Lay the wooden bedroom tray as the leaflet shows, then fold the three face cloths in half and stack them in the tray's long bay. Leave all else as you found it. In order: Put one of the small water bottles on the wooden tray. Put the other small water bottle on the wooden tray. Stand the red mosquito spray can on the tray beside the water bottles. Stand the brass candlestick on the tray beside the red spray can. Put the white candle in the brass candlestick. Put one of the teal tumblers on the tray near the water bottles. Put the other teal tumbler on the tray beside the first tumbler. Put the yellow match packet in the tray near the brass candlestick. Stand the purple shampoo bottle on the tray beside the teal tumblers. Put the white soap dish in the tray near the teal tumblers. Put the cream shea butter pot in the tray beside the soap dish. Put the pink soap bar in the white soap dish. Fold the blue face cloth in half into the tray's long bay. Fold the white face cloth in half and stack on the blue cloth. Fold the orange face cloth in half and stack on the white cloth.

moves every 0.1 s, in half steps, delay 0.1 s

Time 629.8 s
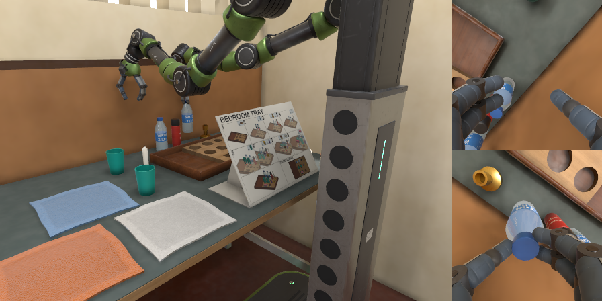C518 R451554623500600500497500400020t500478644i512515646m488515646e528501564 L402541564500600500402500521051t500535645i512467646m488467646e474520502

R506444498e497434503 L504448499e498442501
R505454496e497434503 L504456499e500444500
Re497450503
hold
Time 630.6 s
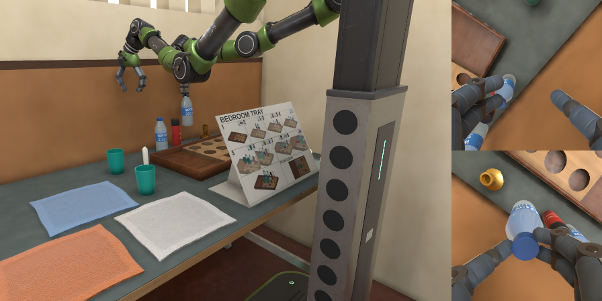C518 R451548622500600500497500400020t500478644i512515646m488515646e528492564 L402535564500600500402500521051t500535645i512467646m488467646e475512501

hold
R515498490500504500500
R526502481500510500500
R538508468498518501500
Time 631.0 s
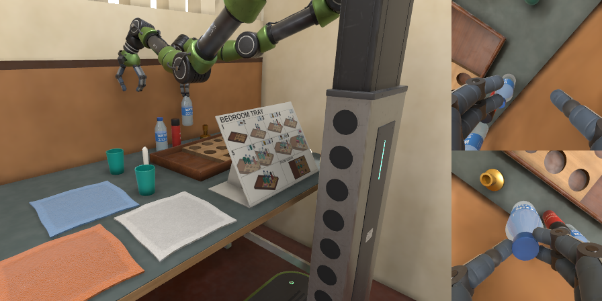C518 R452548622500600500495500400020t500478644i512515646m488515646e529494563 L402535564500600500402500521051t500535645i512467646m488467646e475512501

R549510459498524501500t500513496i500487495m500487495
R557512453498530501500
R561514452497530500500
R563516450497532500500
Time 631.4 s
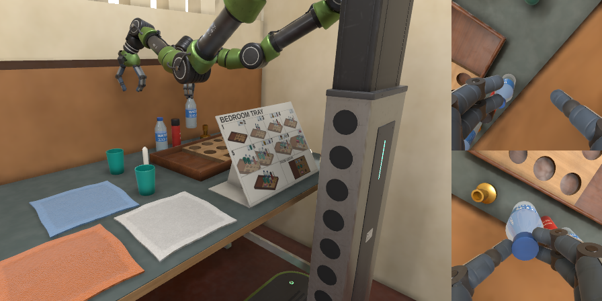C518 R460550615499600499481499402020t500478645i512514646m488515646e534506559 L402535564500600500402500521051t500535645i512467646m488467646e475512501

R560516450497532500500
R560516450497532500500
R558516451497532500500
R557518453497532500500
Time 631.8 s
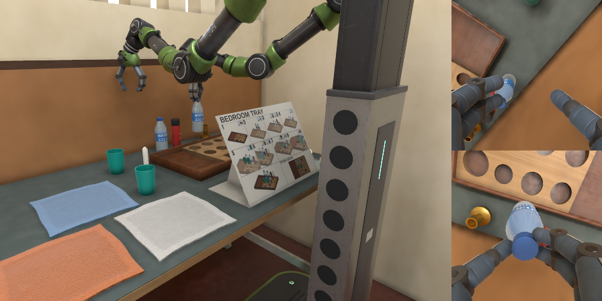C518 R468553608498600498465498406020t500478645i512514646m488514646e540515555 L402535564500600500402500521051t500535645i512467646m488467646e475512501

R554522455497530500500
R549532459497526500500
R546542465499520498500
R535544473499516498500
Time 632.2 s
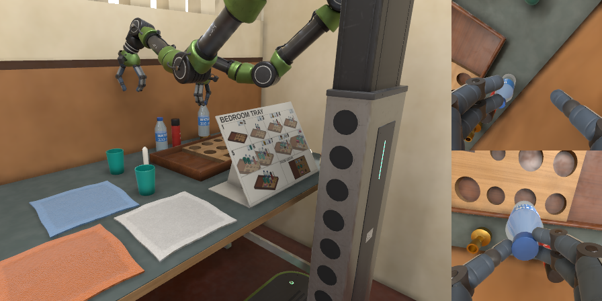C518 R476558602498600497452497412020t500478645i512514646m488514646e545522552 L402535564500600500402500521051t500535645i512467646m488467646e475512501

R525538480
R515524487500506500500
R509512492
hold
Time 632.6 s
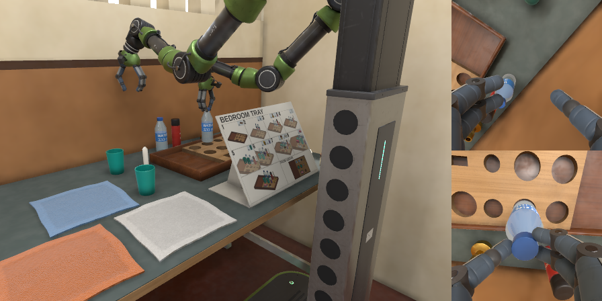C518 R479563599498600497448497415020t500478645i512514646m488514646e548525550 L402535564500600500402500521051t500535645i512467646m488467646e475512501

L503498497
hold
hold
hold
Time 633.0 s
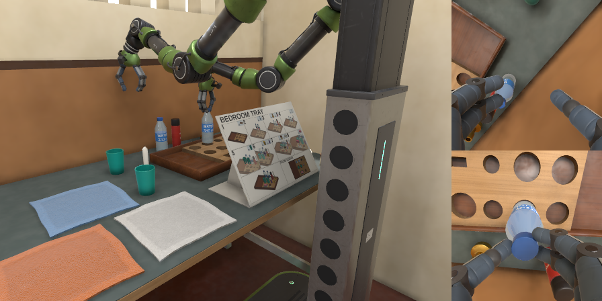C518 R479564599498600497448497415020t500478645i512514646m488514646e548525550 L402535564500600500402500521051t500535645i512467646m488467646e475512501

hold
R500496500
hold
hold
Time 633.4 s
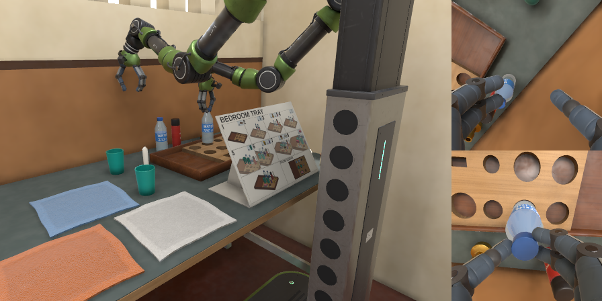C518 R479564599498600497448497415020t500478645i512514646m488514646e548525550 L402535564500600500402500521051t500535645i512467646m488467646e475512501

hold
hold
R502498499
R502502499
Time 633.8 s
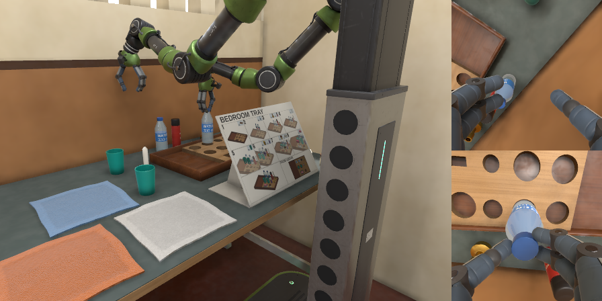C518 R478564599498600497448497415020t500478645i512514646m488514646e548524550 L402535564500600500402500521051t500535645i512467646m488467646e475512501

R502504499
R502506499
R503508497
R503508497
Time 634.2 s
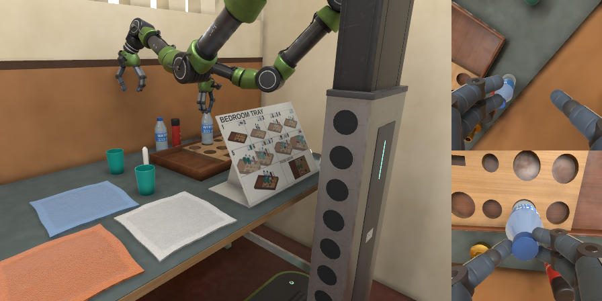C518 R478565599498600497448497415020t500478645i512514646m488514646e548525550 L402535564500600500402500521051t500535645i512467646m488467646e475512501

R503508497
R502508499
R503508500
R503508500
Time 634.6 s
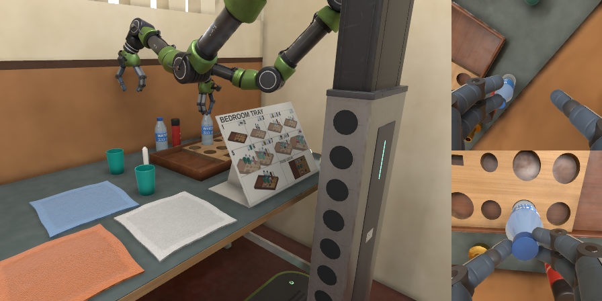C518 R478567599498600497448497415020t500478645i512514646m488514646e548525550 L402535564500600500402500521051t500535645i512467646m488467646e475512501

R503508500
R503508497
R503508497
R503508497
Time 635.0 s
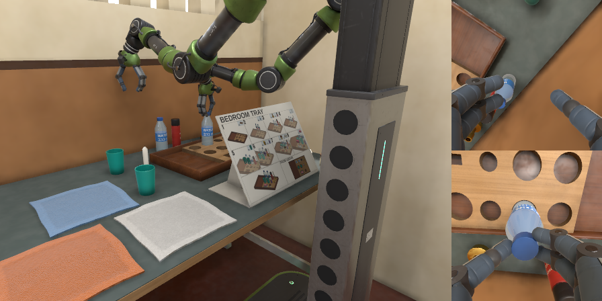C518 R478569599498600497448497415020t500478645i512514646m488514646e548525550 L402535564500600500402500521051t500535645i512467646m488467646e475512501

R502508499
R502508499
R502508499
R503508500
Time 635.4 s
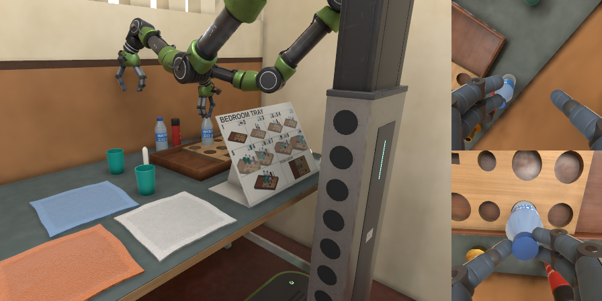C518 R478571599498600497448497415020t500478645i512514646m488514646e548525550 L402535564500600500402500521051t500535645i512467646m488467646e475512501

R504508499
R503496500
hold
R503496500
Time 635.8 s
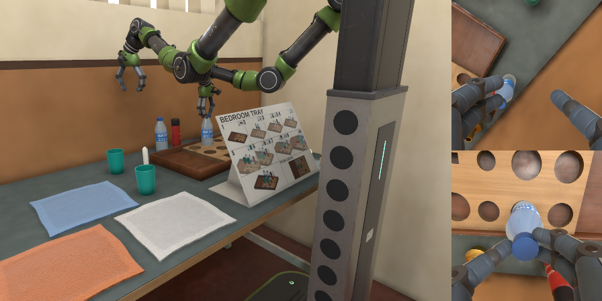C518 R478571599498600497448497415020t500478645i512514646m488514646e548525550 L402535564500600500402500521051t500535645i512467646m488467646e475512501

hold
hold
hold
R503498497t500511497i500490496m500490496
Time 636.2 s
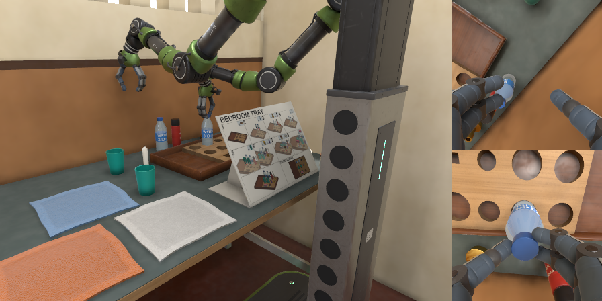C518 R478571599498600497448497415020t500478645i512514646m488514646e548525550 L402535564500600500402500521051t500535645i512467646m488467646e475512501

Rt500504499i500496499m500496499
Rt500499500i500501500m500501500
Rt500498500i500502500m500502500
Rt500497500i500503500m500503500
Rt500496500i500504500m500504500
Rt500489500i500517500m500516500
Rt500489500m500516500
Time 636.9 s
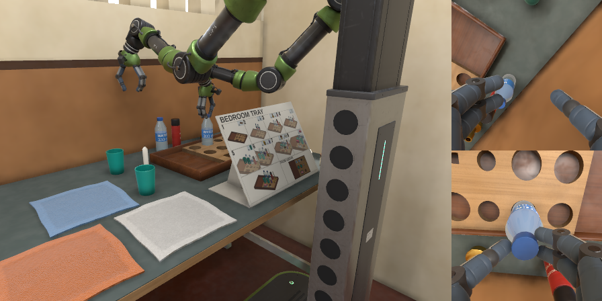C518 R478571599498600497448497415029t500473645i512518647m488519647e548525550 L402535564500600500402500521051t500535645i512467646m488467646e475512501

Rt500494500
hold
hold
Ri500501500
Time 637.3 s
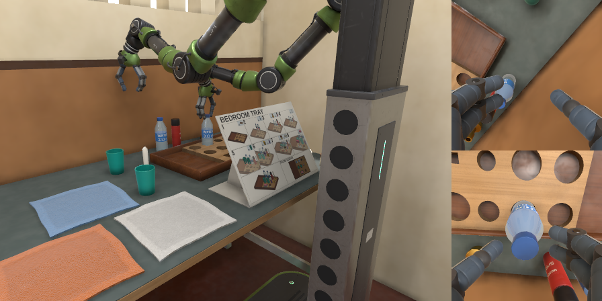C518 R478571599498600497448497415051t500465645i512534647m488534647e548525550 L402535564500600500402500521051t500535645i512467646m488467646e475512501

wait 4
R503496500
R504482499
R504460502
R508436506
R514420514
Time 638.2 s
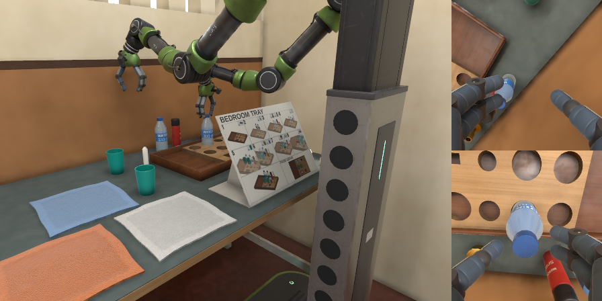C518 R478566599498600497448497415051t500465645i512534647m488534647e548525550 L402535564500600500402500521051t500535645i512467646m488467646e475512501

R514434514500498500500
R512458511
hold
hold
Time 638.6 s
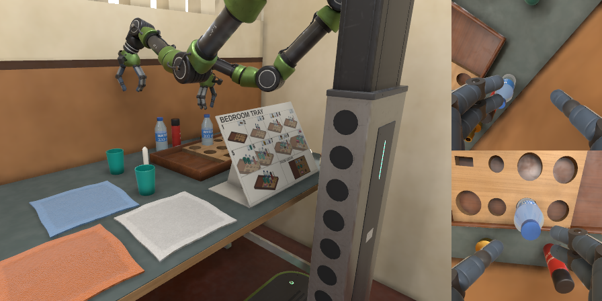C518 R480558601498600497448497414051t500465645i512534647m488534647e548524551 L402535564500600500402500521051t500535645i512467646m488467646e475512501

hold
hold
R518482522502496499500
R535466546502490499500 L504500502
R553456570504486499500 L512508511
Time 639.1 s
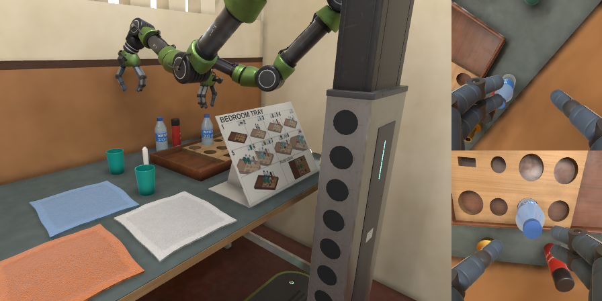C518 R482556604499600498450497413051t500465645i512534647m488534647e548524552 L402535564500600500402500521051t500535645i512467646m488467646e475512501

R563454583504484499500 L523518525
R570454587503484497500 L537532542499500498500
R570456590503484497500 L549544553
R570460590502482499500 L557552562500500497500
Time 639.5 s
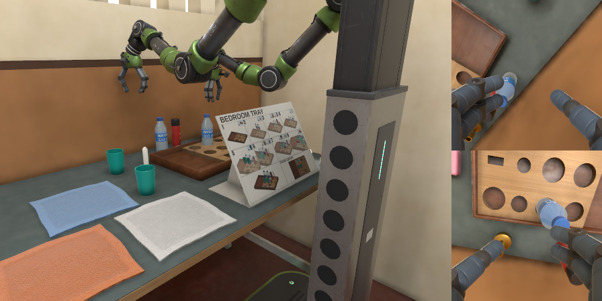C518 R491549617500600499457499410051t500465645i512534647m488534647e552525558 L406539569501600500402501520051t500535645i512467646m488467646e477512503

R571466592502482499500 L561556567
R572474593503480500500 L562556568500500497500
R574482595503478500500 L561556567
R574488595503478500500 L558558564
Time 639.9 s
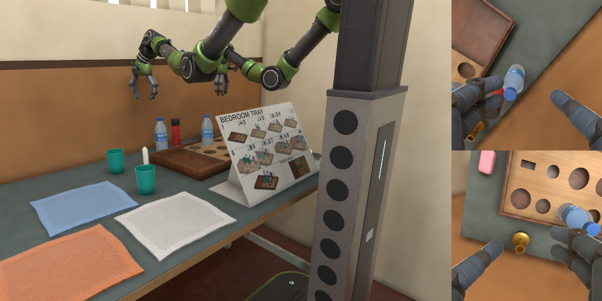C518 R500546629500600500466500406051t500465645i512534647m488534647e557525564 L414547578502600499402502520051t500535645i512467646m488467646e482511508

R574492595500478500500 L554562559
R574492595500478500500 L544572550
R574492595500478500500 L534580542502500499500
R574492595502478499500 L522576526
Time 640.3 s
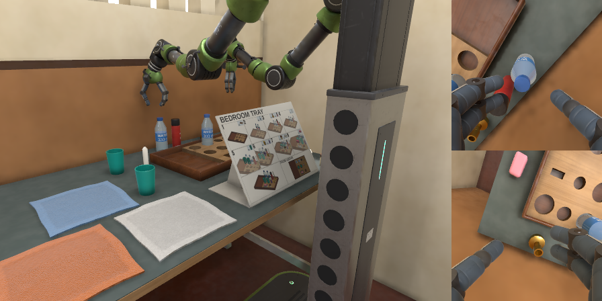C518 R511544644500600500477500403051t500465645i512534647m488534647e562524571 L422557587502600499402502520051t500535645i512467646m488467646e485509512

R574492595503478500500 L514564517
R572492596503478500500 L508540506
R571492592501478502500 L504520502
R561492580501482502500
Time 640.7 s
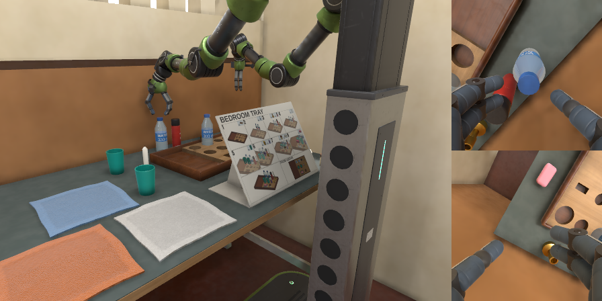C518 R522544659500600500489500401051t500465645i512534647m488534647e567522578 L424566591503600499402503520051t500535645i512467646m488467646e485508513

R548494561500486500500
R529494538
hold
hold
